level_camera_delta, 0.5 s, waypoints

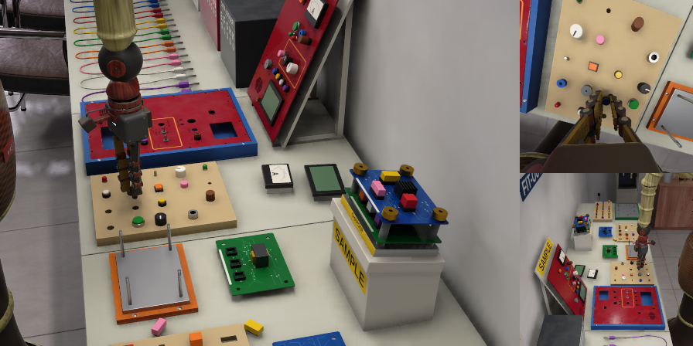R -252 851 1285, 1 100 0, 55 0 -83, 15. Base. Camera 1744, 1 54 84, 100 -1 0

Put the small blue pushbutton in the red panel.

R482479680500500501485 B500500500
